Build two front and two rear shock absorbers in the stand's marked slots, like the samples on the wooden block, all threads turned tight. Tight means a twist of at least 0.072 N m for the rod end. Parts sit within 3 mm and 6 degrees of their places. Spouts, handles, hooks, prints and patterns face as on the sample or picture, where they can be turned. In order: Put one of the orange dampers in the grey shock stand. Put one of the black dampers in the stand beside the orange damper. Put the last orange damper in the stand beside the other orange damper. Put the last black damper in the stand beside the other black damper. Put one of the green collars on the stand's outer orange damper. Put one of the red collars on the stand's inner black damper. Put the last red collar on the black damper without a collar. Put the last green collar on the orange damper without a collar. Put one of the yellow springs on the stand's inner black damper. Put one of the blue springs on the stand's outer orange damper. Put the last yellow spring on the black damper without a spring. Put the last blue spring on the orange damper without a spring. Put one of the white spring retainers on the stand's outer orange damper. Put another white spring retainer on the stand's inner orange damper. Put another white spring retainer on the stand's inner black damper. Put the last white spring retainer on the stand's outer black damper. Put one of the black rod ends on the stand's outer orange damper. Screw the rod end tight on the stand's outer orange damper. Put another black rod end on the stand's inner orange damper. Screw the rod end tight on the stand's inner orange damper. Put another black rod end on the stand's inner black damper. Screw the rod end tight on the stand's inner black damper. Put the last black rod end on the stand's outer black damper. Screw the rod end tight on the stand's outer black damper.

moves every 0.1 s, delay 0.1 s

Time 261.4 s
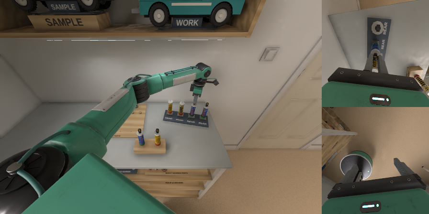C541 R637633251500600500586500449110e644581159 L555627404500600500470500405015e473574360 E531541

L499500500500525499500
L499500499500548500500
L499500499500560500500e504494500
L499500500500561500500
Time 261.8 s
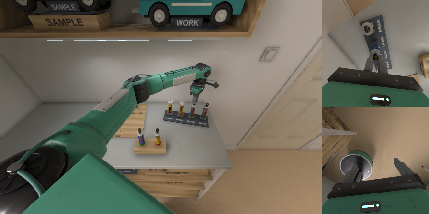C541 R637633251500600500586500449110e644581159 L555627404500600500423500437015e473573360 E531541

L498500500500562500500
L498500500500562500500
L498500500500561499500e502498500
L498500500500562500500
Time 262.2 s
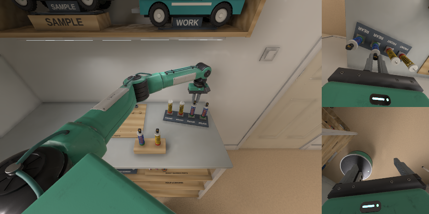C541 R637633251500600500586500449110e644582159 L555627405500600500402500521015e473572361 E531541

L498500499500562500500
L499500499500561500500
L498500500500562500500e504496500
L498500500500562500500
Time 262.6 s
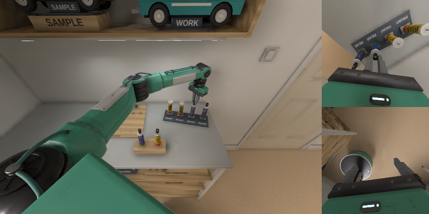C541 R637633251500600500586500449110e644582159 L555627405500600500456500590015e473571361 E531541

L498500500500561500500
L499500500500561500500
L499500500500562500500e504497499
L498500499500562499500
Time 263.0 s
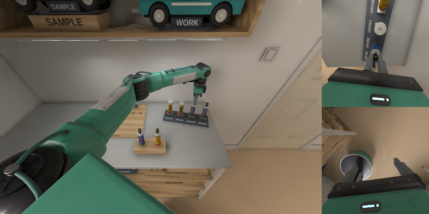C541 R637633251500600500586500449110e644581159 L555626405499600500542501591015e473570361 E531541

L498500499500562499500
L498500500500562499500e503499500
L499500500500562500500
L499500500500560500500
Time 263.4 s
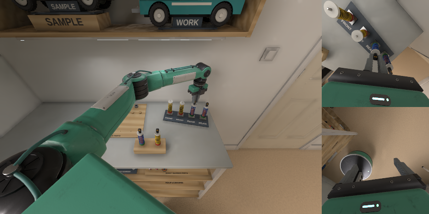C541 R637633251500600500586500449110e644581159 L555626405500600500597500524015e473569361 E531541

L499500499501550500500
L498500499500536499510e501498500
L498500500500519499500
hold
